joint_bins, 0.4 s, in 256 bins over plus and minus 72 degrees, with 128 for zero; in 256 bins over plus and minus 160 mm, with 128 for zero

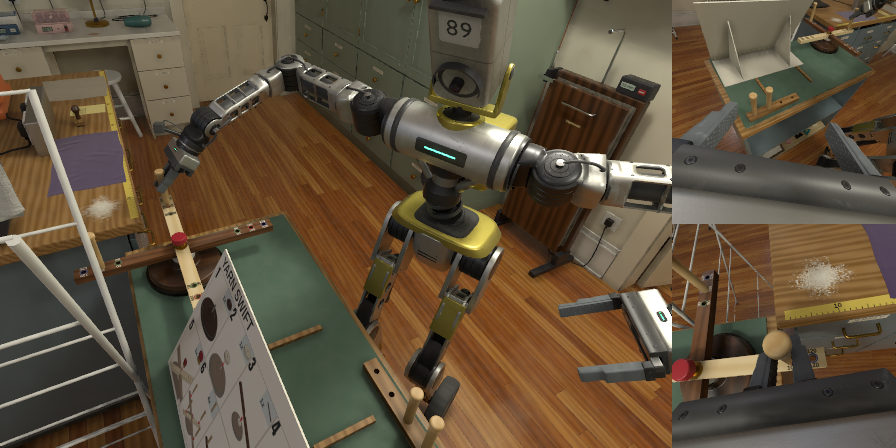R joints 68 101 -81 97 -108 36 29, 433 -605 160, 65 -24 -72, -34 -94 0, 17. L joints 60 110 -64 109 -22 63 -85, 352 365 285, 41 -77 -49, -90 -43 -7, 110. Torso joints 407. Base. Camera 873 288 783, -63 -45 -63, -62 79 5

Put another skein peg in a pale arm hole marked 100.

125 126 124 126 124 121 133 0 128 128 128 128 128 128 128 255 128 128 128 128
